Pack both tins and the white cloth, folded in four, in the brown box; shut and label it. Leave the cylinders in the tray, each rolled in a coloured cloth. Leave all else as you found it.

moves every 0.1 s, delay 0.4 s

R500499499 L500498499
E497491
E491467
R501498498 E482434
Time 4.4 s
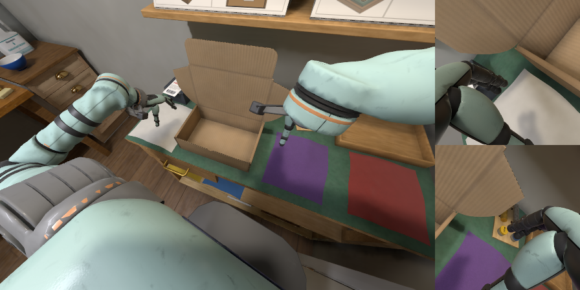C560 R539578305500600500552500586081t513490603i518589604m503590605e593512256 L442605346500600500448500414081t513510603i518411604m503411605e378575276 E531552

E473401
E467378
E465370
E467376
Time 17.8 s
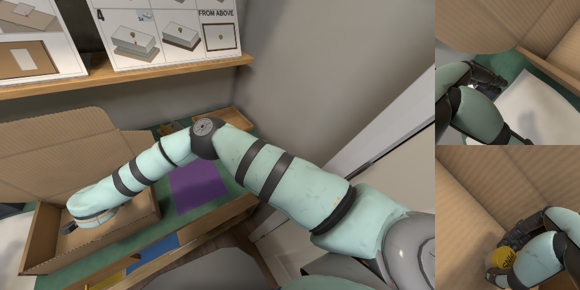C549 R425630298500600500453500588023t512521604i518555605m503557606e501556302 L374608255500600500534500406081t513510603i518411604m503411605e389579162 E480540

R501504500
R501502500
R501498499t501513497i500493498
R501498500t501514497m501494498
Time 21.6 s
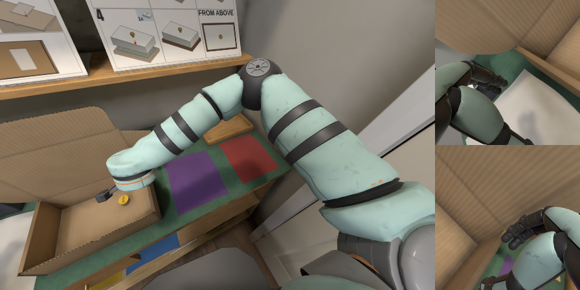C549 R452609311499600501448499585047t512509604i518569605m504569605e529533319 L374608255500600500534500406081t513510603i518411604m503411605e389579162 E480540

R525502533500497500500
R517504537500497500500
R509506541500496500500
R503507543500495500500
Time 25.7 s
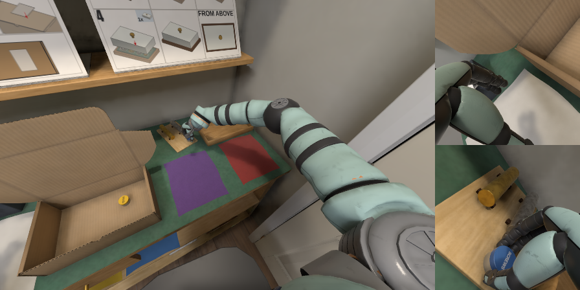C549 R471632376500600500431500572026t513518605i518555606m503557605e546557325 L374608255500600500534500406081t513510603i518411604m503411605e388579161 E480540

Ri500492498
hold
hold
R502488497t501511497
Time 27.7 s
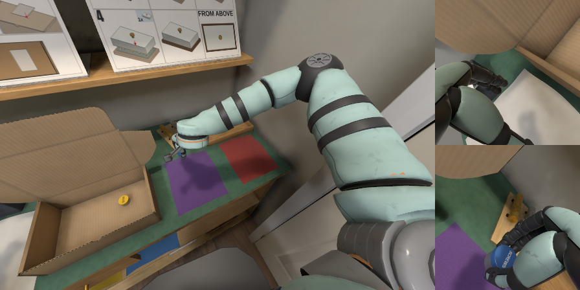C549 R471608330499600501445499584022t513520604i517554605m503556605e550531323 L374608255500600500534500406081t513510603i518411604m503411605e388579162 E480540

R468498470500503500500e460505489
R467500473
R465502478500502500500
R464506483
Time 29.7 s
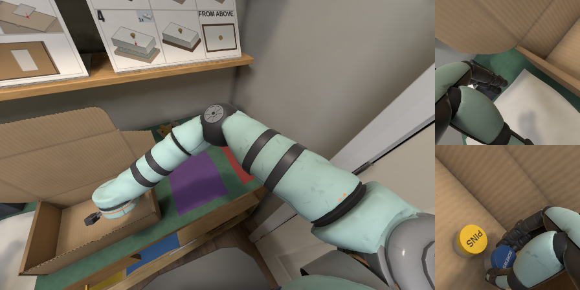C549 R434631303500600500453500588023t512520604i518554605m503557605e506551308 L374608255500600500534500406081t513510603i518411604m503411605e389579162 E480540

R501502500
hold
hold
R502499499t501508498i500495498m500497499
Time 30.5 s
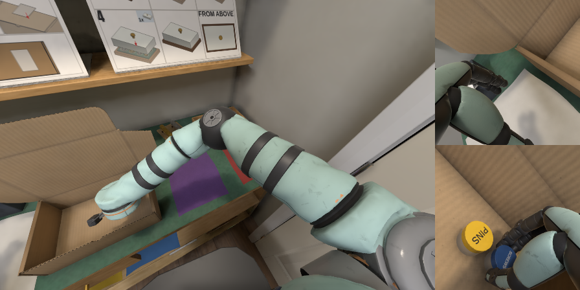C549 R433634303500600500453500588023t512520604i518554605m503557605e506553307 L374608255500600500534500406081t513510603i518411604m503411605e389579162 E480540

Rt500498500i500502500m500503500
Rt500495500i500507500m500506500
Rt501491500i500512500m500510500
Rt501493500
Rt501496500
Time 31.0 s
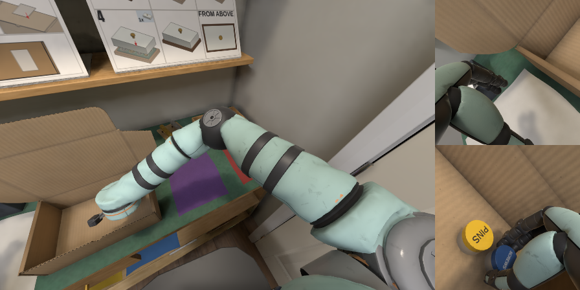C549 R434634303500600500453500588028t512517605i518557606m503559605e506553307 L374608255500600500534500406081t513510603i518411604m503411605e389579162 E480540

hold
Ri499501500
hold
hold
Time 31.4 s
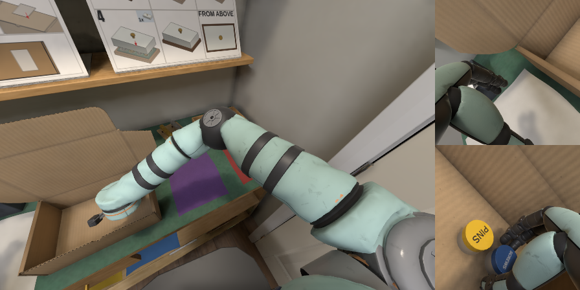C549 R434634303500600500453500588045t513510605i518568606m503568605e506553307 L374608255500600500534500406081t513510603i518411604m503411605e389579162 E480540

hold
R501488499
R501477499
R503467498500501500500
R504460496
R508460491500501500500
R512464486500502500500t500499500i500501500m500501500e504475500
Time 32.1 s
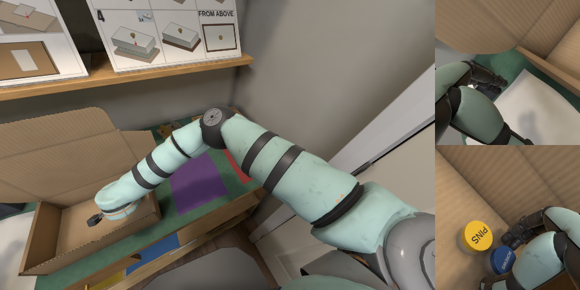C549 R433630303500600500453500588046t513510605i517569606m503569605e506550308 L374608255500600500534500406081t513510603i518411604m503411605e389579162 E480540

R516469482500502499500e505478500
R517474481500503499500t500498500i500502500m500502500
R515480483
R511486488500502500500
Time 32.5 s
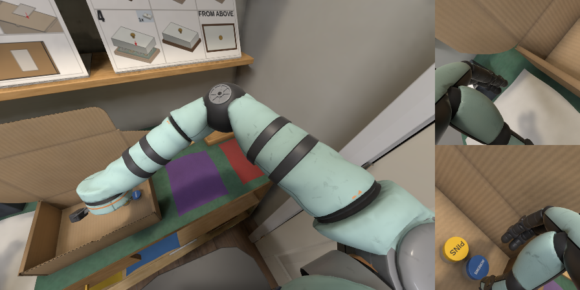C549 R436614300499600500454499589046t513510605i517569606m503569605e509537308 L374608255500600500534500406081t513510603i518411604m503411605e389579162 E480540

R506492493
hold
hold
hold
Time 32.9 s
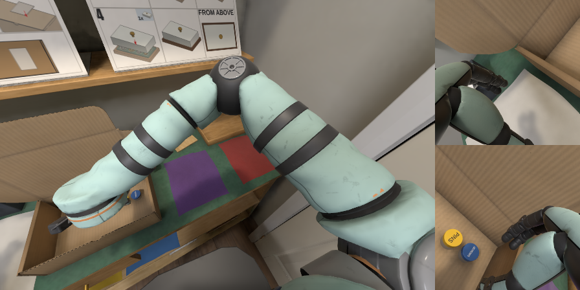C549 R442604293499600501457499590050t513508605i517570606m503571605e510529308 L374608255500600500534500406081t513510603i518411604m503411605e389579162 E480540

B499502500
B498507501
B496515503
B493524504
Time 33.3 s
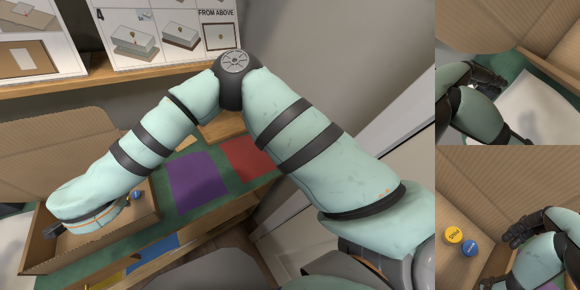C549 R443603292499600501458499591050t513508605i517571606m503571605e510528307 L374608255500600500534500406081t513510603i518411604m503411605e389579162 E480540

R498499497 B490532505
B488539506
B486545507
B485550508
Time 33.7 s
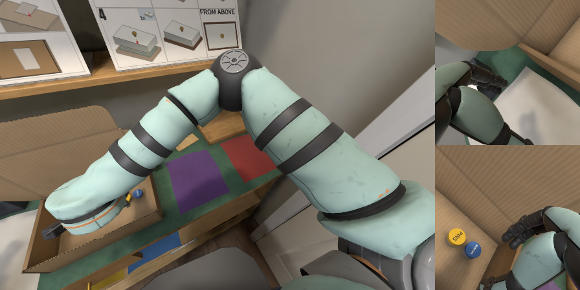C549 R442603291499600500458499591050t513508605i517571606m503571605e507528305 L373607255500600499534500406081t513510603i518411604m503411605e386579159 E480540

B483555509
B482560510
B481563510
B480565510
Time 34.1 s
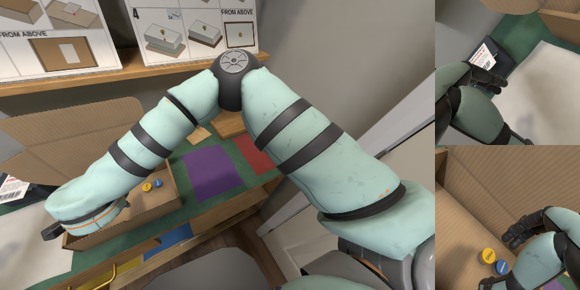C549 R442603291500600501458499591050t513508605i517571606m503571605e507528305 L374608255500600500534500406081t513510603i518411604m503411605e386579159 E480540

B480566511
B480566511
B480565510
B481562510
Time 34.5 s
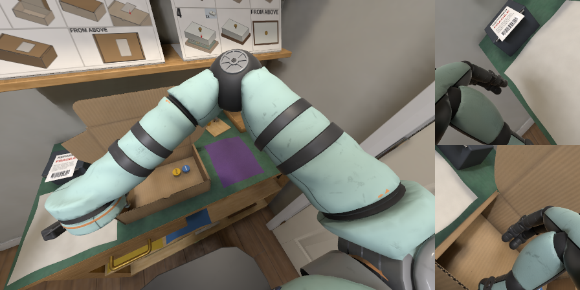C549 R442603291500600500458499591050t513508605i517571606m503571605e506528305 L374608255500600500534500406081t513510603i518411604m503411605e386579158 E480540

B482559510
B483555509
B485550508
B487544507
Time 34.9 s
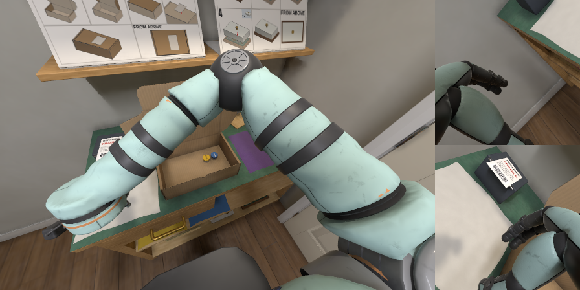C549 R443603292500600501458499591050t513508605i517571606m503571605e507528306 L374608255500600500534500406081t513510603i518411604m503411605e386579159 E480540

B488538506
B490531505
B493523503
B496514502
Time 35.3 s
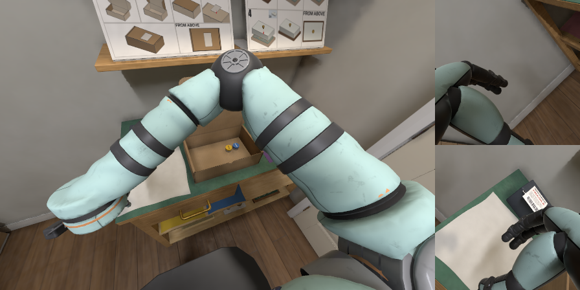C549 R443603292500600501458499591050t513508605i517571606m503571605e509528307 L375608256501600500534500406081t513510603i518411604m503411605e387579161 E480540

B498506501
hold
hold
hold
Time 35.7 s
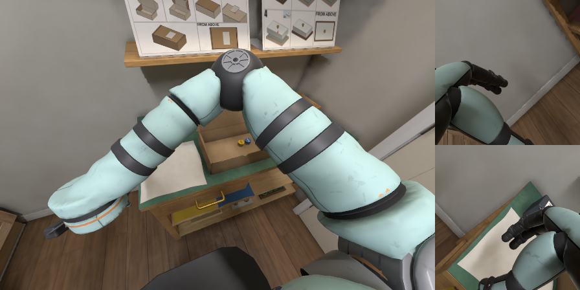C549 R443603292500600501458499591050t513508605i517571606m503571605e511528308 L375608256501600500534500406081t513510603i518411604m503411605e389579162 E480540

hold
E501501
E515503
E540506
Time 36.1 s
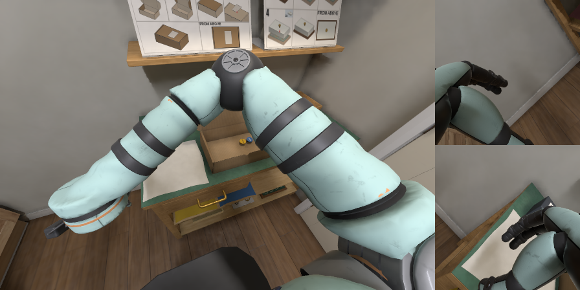C549 R443603292499600500458499591050t513508605i517571606m503571605e510528307 L374608255500600500534500406081t513510603i518411604m503411605e388579161 E480540

E565509
E575511
E561509
hold
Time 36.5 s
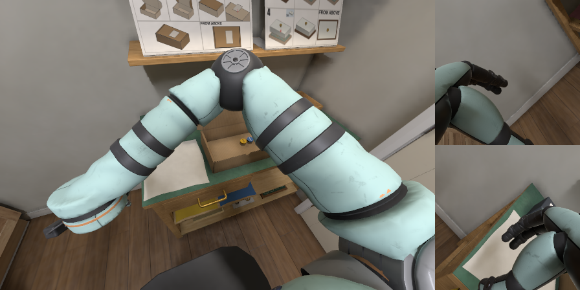C549 R445603294500600501461499592050t513508605i517571606m503571605e513528307 L375608260500600500531500405081t513510603i518411604m503411605e387579166 E482540

hold
hold
hold
hold
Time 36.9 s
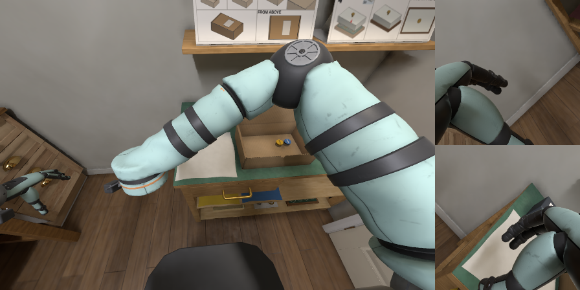C552 R465602307500600501488499599050t513508605i517571606m503571605e534527301 L389607294500600500503500400081t513510603i518411604m503411605e373578200 E498543

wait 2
R507499502 L511498504t500499500i500501500m500501500
R514500506500501500500 L522499510t500498501i500502501m500502500
R521501510 L532500515t500495501i500503501
R526502512500501500500 L539500519t500497501m500502500e492494536
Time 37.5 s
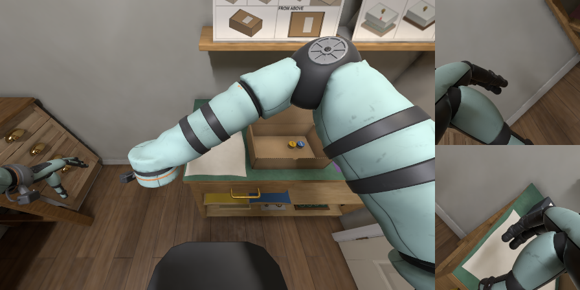C553 R468602308500600501491499600050t513508605i517571606m503571605e536527300 L391607297500600500500500400081t513510603i518411604m503411605e372577204 E500543

R527502513500501500500 L542499520m500503500e494495543
R527501513500502500500 L543499520t500498500i500503500e497497547
R527501512 L542500520t500496501i500501500m500501500e502502549
R526501512500501500500t500501500 L542500520t500490501i500505501m500502500e508509550
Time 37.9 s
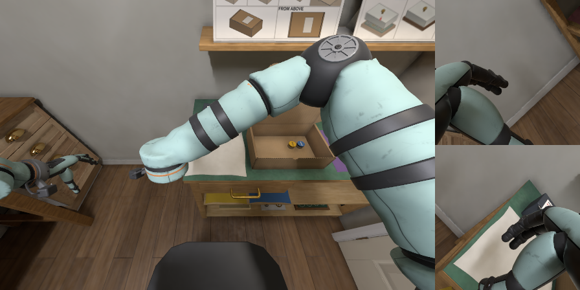C553 R474603312500600501492499600050t513508605i517571606m503571605e544527302 L401607303500600499500499400081t513507604i518413605m503412605e369575216 E500543

R526502512500502500500m500499500 L543499520501500499500t500499500i500501500m500501500e514516551
R527502512 L543499520t500492501i500506501m500504500e520521550
R527502513500501499500 L543499521t500503499i500500499m500502500e525522549
R527501513500501499500 L543499521t500499500i500501500e529519546
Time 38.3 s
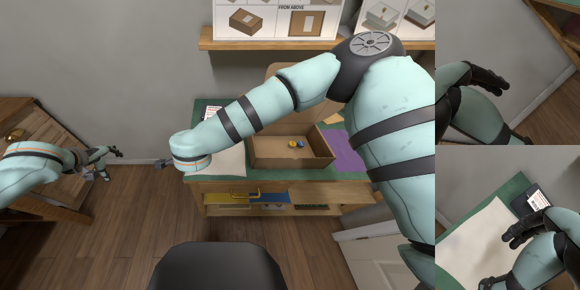C553 R486604317499600501494499600050t513508605i517571606m503571605e555527303 L419608312499600499501499400076t513504605i518416605m503414605e370575238 E500543

R527502512500502500500i500499500 L542500520t500488500i500507501m500505500e532517543
R526502513i501500500 L542500520t500499499i500503500
R526505515500501500500i500499500 L541503520t500499499m500505500
R526508518t500501500i500499500m500499500 L539505522501500500500t500502499i500499499m500505500
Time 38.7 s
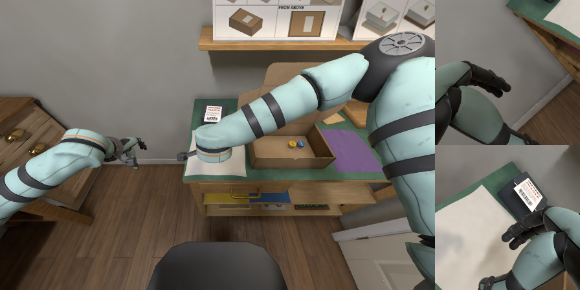C553 R497605323500600500496500600049t513509605i517571606m503570605e566527303 L437608322500600500501500400068t513499605i518420606m504417605e380583259 E500543

R526513522t500504500i500498500m500498500 L537509524t500499499i500501499m500505500
R525517526t500502500 L535513524t500496500i500503500m500505500
R524520526t500504500i500498500 L533516523t500495500i500504500m500505500
R522522524t500499500i500499500 L529518522t500495500i500505500m500505500
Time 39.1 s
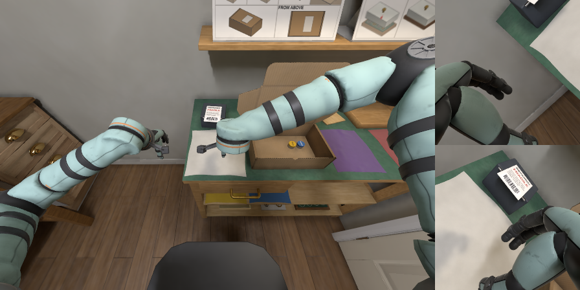C553 R508608330500600500498500600049t513509605i518570606m503570605e576529302 L455610331500600500501500400061t513496605i518423606m504422605e395589275 E500543

R517525519 L522522517m500504500
R511526513 L514525511i500504500m500503500
R505523505 L506523505t500495500i500503500
R501517500 L501518500t500489499i500507499m500504499
